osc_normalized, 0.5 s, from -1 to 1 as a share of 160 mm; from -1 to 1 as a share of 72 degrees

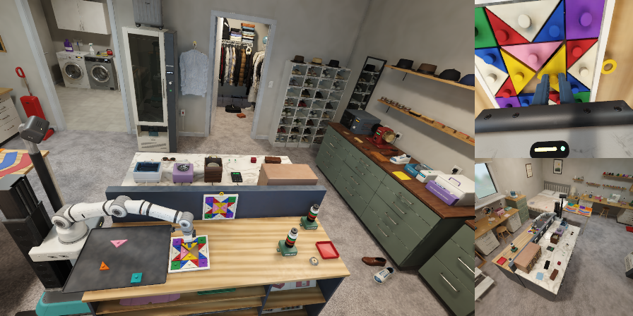R 793 -189 51, 9 0 -100, -2 100 0, 14. Base. Camera 801 -1061 1255, 20 83 -53, 98 -16 13

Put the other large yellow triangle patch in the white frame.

[0.001, 0.013, -0.087, 0.000, 0.000, 0.000, 1.00, 0.000, 0.000, 0.000]
